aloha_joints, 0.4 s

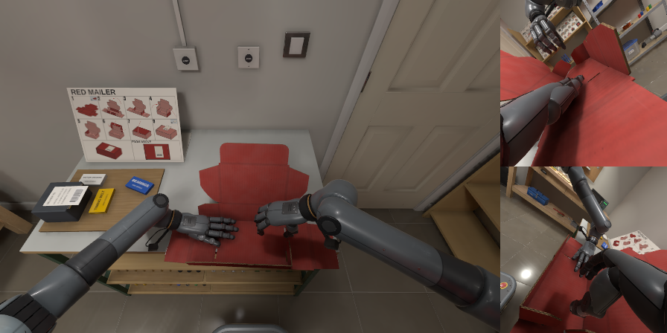R joints 9 53 -42 129 63 -53 -28, 388 -70 918, 2 11 -99, 18 98 11, 54, tips 17 12 124, 27 82 125, 6 82 125, -16 82 121. L joints 11 37 -33 82 97 -61 -90, 432 141 759, 1 -31 -95, 0 95 -31, 28, tips 58 -103 74, 33 -143 96, 6 -153 101, -22 -144 97. Torso joints 765. Base. Head 0 50. Camera 124 0 1516, 65 0 -76, 0 -100 0
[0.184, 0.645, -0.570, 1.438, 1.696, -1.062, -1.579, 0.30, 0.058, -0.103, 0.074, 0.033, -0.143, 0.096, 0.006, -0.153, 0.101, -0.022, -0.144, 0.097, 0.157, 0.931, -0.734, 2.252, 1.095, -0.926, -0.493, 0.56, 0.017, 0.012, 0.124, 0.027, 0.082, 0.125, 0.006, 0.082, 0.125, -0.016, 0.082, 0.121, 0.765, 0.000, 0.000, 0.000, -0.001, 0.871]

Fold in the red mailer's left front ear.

[0.200, 0.649, -0.618, 1.440, 1.621, -1.035, -1.512, 0.14, 0.058, -0.104, 0.074, 0.032, -0.139, 0.100, 0.005, -0.131, 0.120, -0.021, -0.145, 0.097, 0.297, 0.744, -0.926, 2.039, 0.982, -0.978, -0.519, 0.56, 0.017, 0.011, 0.124, 0.026, 0.082, 0.125, 0.006, 0.082, 0.125, -0.015, 0.082, 0.121, 0.765, 0.000, 0.000, 0.000, -0.003, 0.870]
